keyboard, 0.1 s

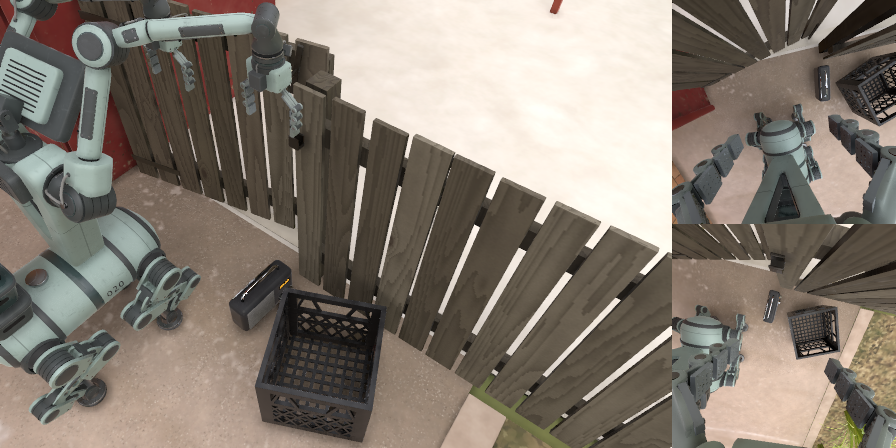R -111 729 889, 0 100 0, 82 0 -58, 116. L -407 810 1152, 0 100 0, 82 0 -58, 116. Camera 1663, 4 77 63, 100 -5 0

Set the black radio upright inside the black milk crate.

R> f6 L> f6
